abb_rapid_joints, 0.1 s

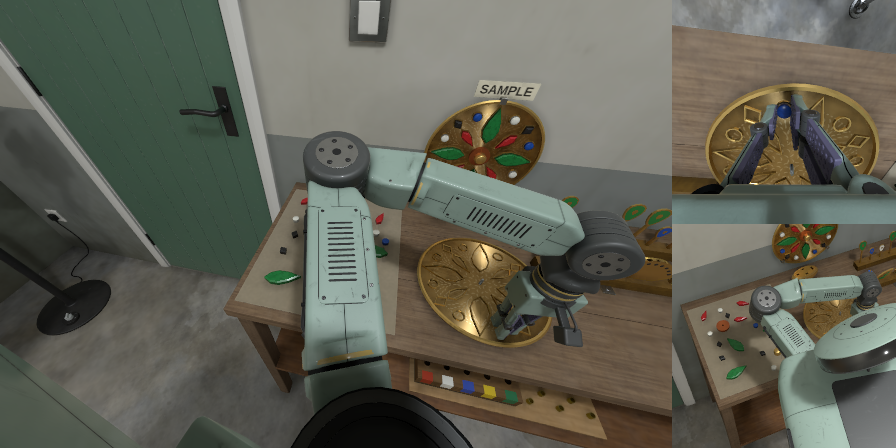R joints -35 106 88 124 76 83 73, 570 -189 810, 0 0 -100, -30 95 0, 17. Torso joints 574. Base. Camera 231 33 1307, 65 29 -70, 41 -91 0
MoveAbsJ [-34.6,106.1,88.1,124.3,75.5,82.8,73.5], vmax, fine, tool0;
g_MoveTo 16.5;
Set_torso [574.0];
Set_base [0.0,0.0,0.0];

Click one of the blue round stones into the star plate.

g_MoveTo 26.7;
Set_base [-0.2,-0.3,0.0];
